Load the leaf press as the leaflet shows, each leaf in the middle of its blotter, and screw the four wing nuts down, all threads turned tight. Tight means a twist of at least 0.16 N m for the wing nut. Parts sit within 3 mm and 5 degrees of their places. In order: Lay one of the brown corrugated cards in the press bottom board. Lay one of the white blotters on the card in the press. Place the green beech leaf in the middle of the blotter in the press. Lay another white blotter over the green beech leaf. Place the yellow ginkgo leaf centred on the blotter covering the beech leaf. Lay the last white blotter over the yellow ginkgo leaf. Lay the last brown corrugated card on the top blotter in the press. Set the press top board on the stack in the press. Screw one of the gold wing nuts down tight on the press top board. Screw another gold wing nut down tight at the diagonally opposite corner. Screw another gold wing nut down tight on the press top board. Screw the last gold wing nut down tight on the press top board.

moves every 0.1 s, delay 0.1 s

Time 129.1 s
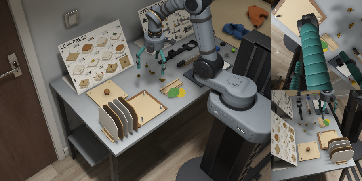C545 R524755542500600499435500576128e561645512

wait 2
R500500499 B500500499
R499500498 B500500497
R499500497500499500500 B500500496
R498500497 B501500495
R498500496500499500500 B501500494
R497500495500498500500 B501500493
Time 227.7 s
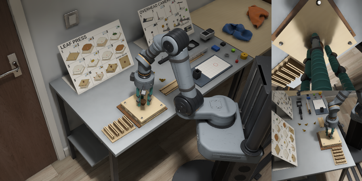C545 R513800523500600501577499564042e542682496

hold
R500490500
R501480502500501500489
R504472507500507500500
R508472515500516500500
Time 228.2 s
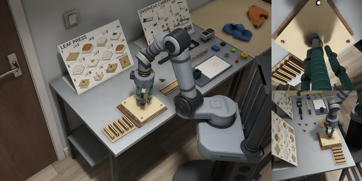C545 R513795524500600501578499563038e546680493

R515483528500530500500
R521496540500541500500
R523503546499547500500
R524503547499548500500
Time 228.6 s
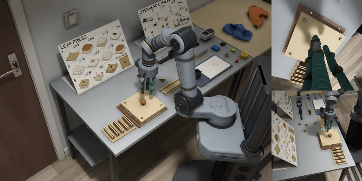C545 R519789535500600501596500528031e549679497

R524503546500548500500
R524503545501547500500
R523503545501547500500
R523504545501547500500
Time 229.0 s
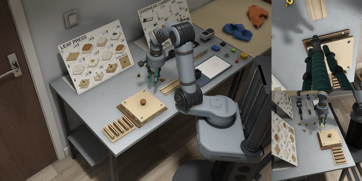C545 R530790557500600500587500450031e551683514

R522508542501547500500
R519514538501547500500
R515522531501546500500
R512527524501542500500
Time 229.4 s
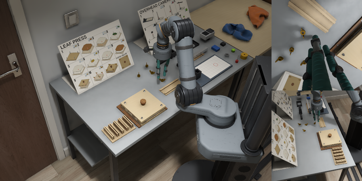C545 R539794572500600499542499409031e552687525

R508526516501534500500
R505521510502524500500
R501512504502513500500
hold
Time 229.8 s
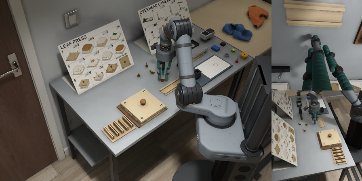C545 R543805580500600499492499400031e553694535

R500500500
hold
R500501500
R499505500500498500500
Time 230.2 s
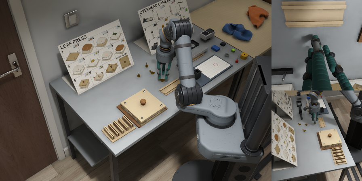C545 R543806581500600500488500401032e553695535

R498510501500497500500
R498512502500497500500
R499512501
R500511500
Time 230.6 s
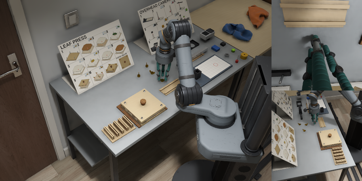C545 R542809581500600500491500400031e552696537

R500509500
R500506500
hold
hold
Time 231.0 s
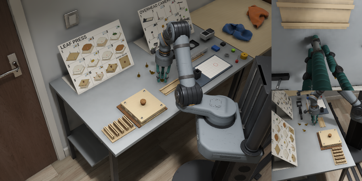C545 R542813581500600500491500400031e552698538

R500499500500500500478
hold
hold
hold
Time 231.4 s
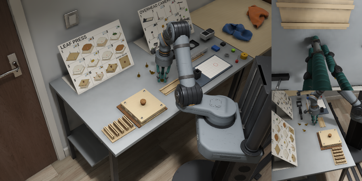C545 R542813581500600500491500400020e552698538

hold
hold
hold
hold
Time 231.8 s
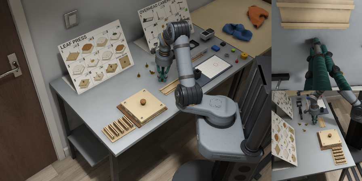C545 R542813581500600500491500400018e552698538

hold
hold
R500489500500499500500
R499478499500495500500
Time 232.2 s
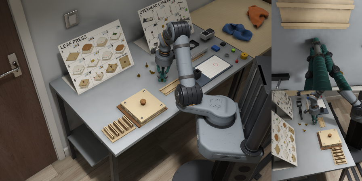C545 R542813581500600500491500400017e552697537

R496475494500479500500
R492479490499462500500
R490483488499453500500
R489485488499450500500
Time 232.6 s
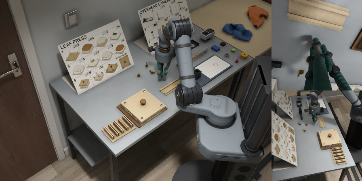C545 R541803579500600501521501402017e552693533

R489486487500449500500
R489486487500449499500
R489487487499450499500
R489488487499450500500
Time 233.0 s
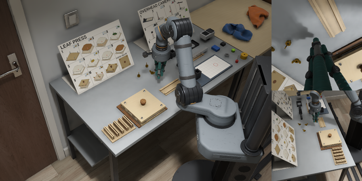C545 R535796573500600501587500451017e551687526

R488490487499449500500
R488493485499449500500
R487497485500449500500
R486499484500449500500
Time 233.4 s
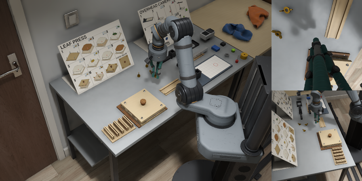C545 R531793567500600500599500515017e550685523

R485499483500449499500
R485499484499449500500
R485500484499449500500e494499492
R486501484499450500500
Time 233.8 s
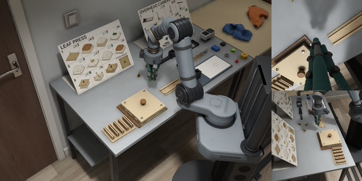C545 R524792560500600500561500579017e549683519

R485501483500450500500
R486502484500450500500
R487504485500451500500
R488506486500453500500
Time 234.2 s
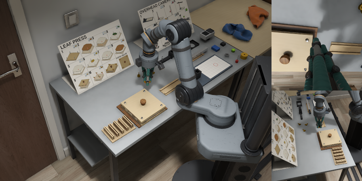C545 R518793553500600500491500600017e546683515

R491506488500462500500
R493505492500473500500
R496503496499486500500
hold
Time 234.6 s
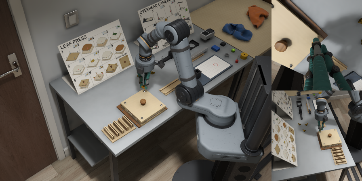C545 R514795548500600500439500579017e545683515

hold
R501499500500500500500
hold
R500501500
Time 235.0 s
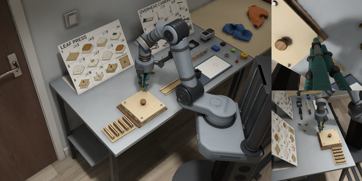C545 R514795548500600500435500576017e544683515

R502507501
R503512501
R503512501
R502508500
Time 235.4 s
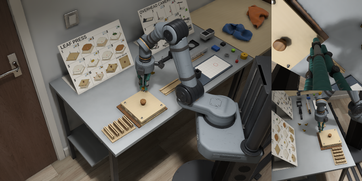C545 R514799549500600500435500576017e543684517

R501505500
R501504500
R500504500
R500504500
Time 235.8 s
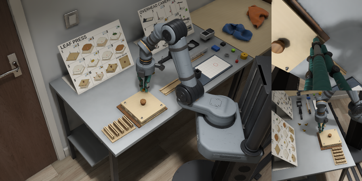C545 R515801549500600500435500576017e543684518

hold
hold
R500503500501516500500
R500503500501533500500
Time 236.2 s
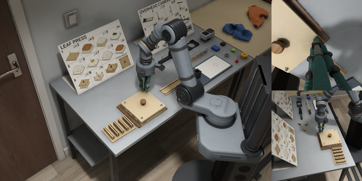C545 R515801548500600499436500576017e542684518

R500503500501540500500
R500503500501539500500
R500503500500530500500
R500503501500519500500
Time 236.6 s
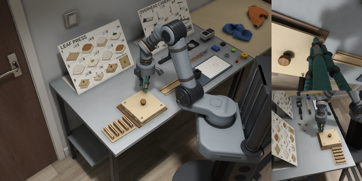C545 R515801548500600500488500599017e542685517

R500503501501509500500
hold
hold
R500503501500522500500
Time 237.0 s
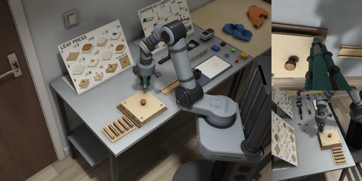C545 R515801548500600500499500600017e542685516

R500503501500544500500
R500503501501552500500
R500503501501552500500
R500503501500553500500
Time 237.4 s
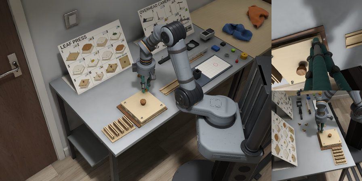C545 R515801548500600500547500588017e541686515

R500503501501553500500
R500503501501553500500
R500503501500553500500
R501503501500553500500
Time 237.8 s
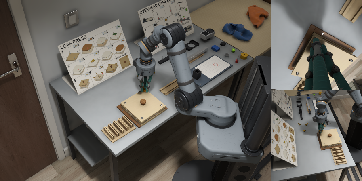C545 R515801548500600500595500530017e540687513

R501503501501553500500
R501503501501553500500
R501503501500553500500
R501503501500554500500
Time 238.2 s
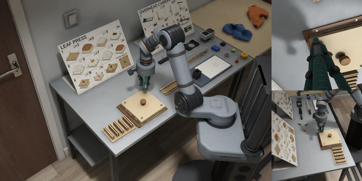C545 R515801548500600500589500454017e540687512

R501503501500553500500
R501503501500553500500
R501503501500554500500
R501503501500554500500
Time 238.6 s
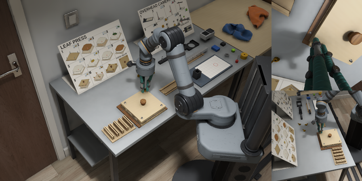C545 R515801548500600500522500402017e540689510

R501503501500553500500
R502503501500553501500
R502503501500550501500
R502503500500537500500
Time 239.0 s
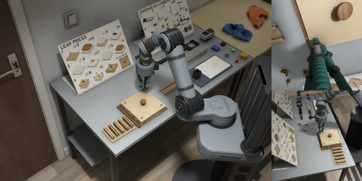C545 R514801548500600500447500415017e540690509

R501503500500522500500
R501503500500510500500
hold
hold
